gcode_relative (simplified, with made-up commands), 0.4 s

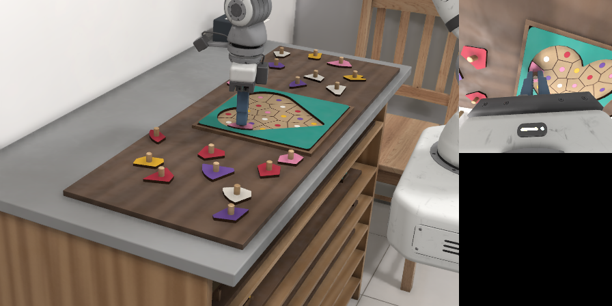R 520 -106 41, 0 0 -100, 28 -96 0, 9. Camera 41 1165 617, 33 -84 -44, -92 -39 4

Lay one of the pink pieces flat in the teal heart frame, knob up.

G91 G1 X-0.3 Y1.9 Z-2.1 A0.0 B0.0 C0.0 S6.8
